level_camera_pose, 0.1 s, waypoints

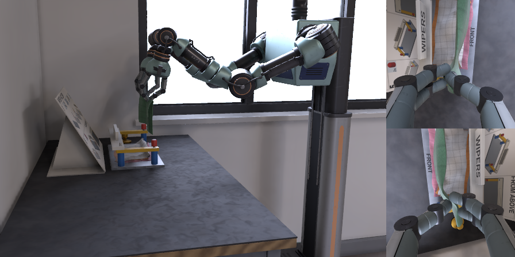R -193 182 1667, -20 95 -23, -94 -25 -21, 1, tips 0 -7 145, 12 6 147, -12 18 144. L -156 182 1500, -27 95 12, 95 25 21, 0, tips 0 1 143, 12 -8 146, -12 -13 145. Base. Camera 426, 0 19 98, 100 -1 0
R452546667480595477406475479001t500500500i500500500m500500500 L461545625473595512595525521000t500500500i500500500m500500500 B500500500

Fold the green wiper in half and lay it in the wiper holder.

R452546666480595477406475479000t500510495i500489495m500501500 L461545625473596511595524521000t500494497i500509496m500502499
